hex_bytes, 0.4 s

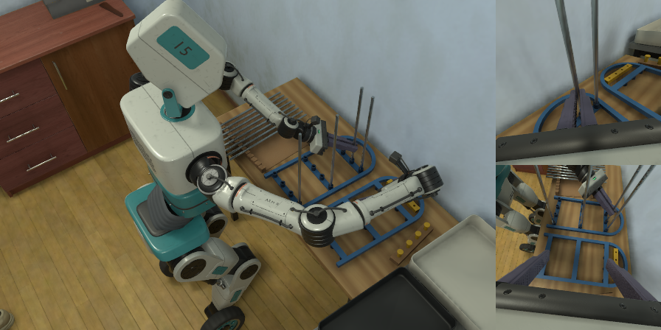R 303 1232 865, -28 84 47, 86 1 50, 128. L 280 1374 1170, 91 42 -4, -4 0 -100, 8. Base. Camera 2189, -6 78 63, 100 8 0

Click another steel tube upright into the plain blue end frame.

80080080080080080000080D8037FF7FD80B7FAD21800800800
